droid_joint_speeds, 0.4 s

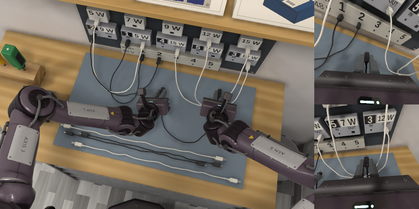R joints 90 46 -127 104 -9 -50 -57, 613 -196 181, 82 -2 -57, -3 -100 0, 13. L joints 75 17 -126 83 0 -51 -38, 613 9 98, 82 -16 -54, 4 -94 33, 13. Torso joints 839. Base. Camera 149 -68 1202, 35 7 -93, 21 -98 0

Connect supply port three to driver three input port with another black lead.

[-0.04, -0.19, 0.12, -0.58, -0.06, 0.47, -0.03, 1.00, -0.08, -0.27, 0.12, -0.71, -0.11, 0.51, -0.01, 1.00, 0.000, 0.000, 0.000, 0.000]
